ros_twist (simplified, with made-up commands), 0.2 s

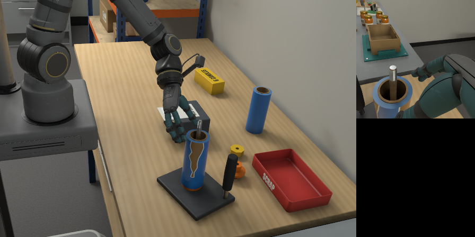R 373 -243 179, 44 -42 -80, -68 -73 0, 70, tips 13 -2 106, 20 80 107, 6 82 105. Base. Camera 71 -968 707, 30 79 -54, 95 -30 8

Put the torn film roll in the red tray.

twist: {linear: {x: 0.036, y: -0.038, z: -0.079}, angular: {x: 0.00, y: 0.00, z: 0.00}}
gripper: {position: 0.071}
thumb: {thumb_x: 0.001, thumb_y: 0.017, thumb_z: -0.001}
index: {index_x: -0.002, index_y: 0.009, index_z: -0.001}
middle: {middle_x: 0.000, middle_y: -0.009, middle_z: 0.000}
cmd_vel: {linear: {x: 0.000, y: 0.000}, angular: {z: 0.00}}
